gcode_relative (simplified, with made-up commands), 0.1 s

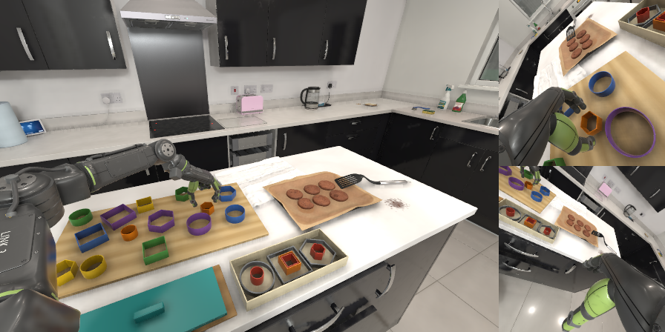R 449 -230 1198, 0 0 -100, 76 65 0, 96, tips 15 -12 123, 21 106 124, 4 106 125, -13 107 122, -28 104 102. L 520 480 1010, 0 0 -100, -85 52 0, 52, tips 15 -13 125, 24 -80 125, 6 -80 125, -10 -40 66, -21 -39 59. Base. Camera 101 48 1442, 76 46 -46, 52 -86 0

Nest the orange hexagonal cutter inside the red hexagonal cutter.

T2 G91 G1 X1.5 Y-0.2 Z-4.7 A0.1 B-0.2 C0.2 S52.2
